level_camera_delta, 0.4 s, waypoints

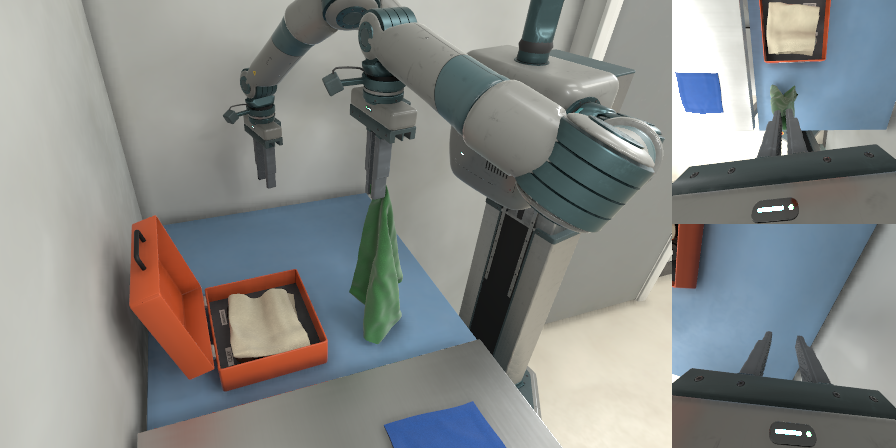R -176 580 1047, 0 100 0, -54 0 84, 44. L 77 398 686, 0 100 0, -45 -1 89, 9. Base. Camera 749, 1 57 82, 100 -2 0

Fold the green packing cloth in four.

R500500500500500500500 L499501501500500500498 B500500500
